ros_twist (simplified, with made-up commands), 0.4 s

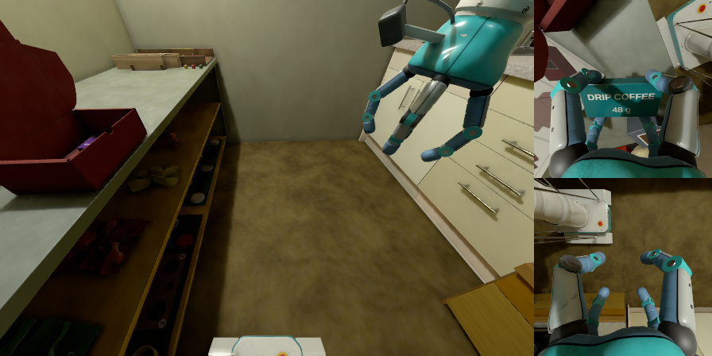R 380 -186 138, -3 18 -98, 71 -69 -15, 66, tips 0 -40 123, 39 0 123, 0 40 123, -40 0 123. L 265 432 144, -2 9 -100, 23 -97 -10, 80, tips 0 47 123, 45 0 123, 0 -46 123, -44 0 123. Base. Head 0 43. Camera 159 0 268, 73 0 -68, 0 -100 0

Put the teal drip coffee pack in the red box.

right_twist: {linear: {x: 0.001, y: 0.000, z: 0.000}, angular: {x: 0.00, y: 0.00, z: 0.00}}
right_gripper: {position: 0.066}
right_thumb: {thumb_x: 0.000, thumb_y: 0.000, thumb_z: 0.000}
right_index: {index_x: 0.000, index_y: 0.000, index_z: 0.000}
right_middle: {middle_x: 0.000, middle_y: 0.000, middle_z: 0.000}
right_ring: {ring_x: 0.000, ring_y: 0.000, ring_z: 0.000}
left_twist: {linear: {x: 0.193, y: -0.099, z: -0.001}, angular: {x: 0.02, y: 0.06, z: -0.83}}
left_gripper: {position: 0.065}
left_thumb: {thumb_x: 0.000, thumb_y: 0.000, thumb_z: 0.000}
left_index: {index_x: 0.000, index_y: 0.000, index_z: 0.000}
left_middle: {middle_x: 0.000, middle_y: 0.000, middle_z: 0.000}
left_ring: {ring_x: 0.000, ring_y: 0.000, ring_z: 0.000}
cmd_vel: {linear: {x: 0.000, y: 0.000}, angular: {z: 0.000}}
head: {pan: 0.00, tilt: 0.00}
